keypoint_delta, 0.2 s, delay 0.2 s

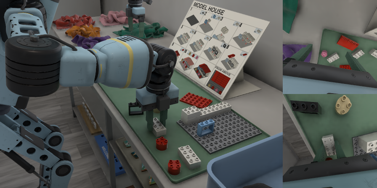R 44 467 636, 0 100 0, 92 0 40, 30. L -28 379 1286, 0 100 0, 44 0 -90, 110. Base. Camera 490, 0 50 87, 100 0 0

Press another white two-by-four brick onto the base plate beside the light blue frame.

R516455501527499514473499486 L500500500
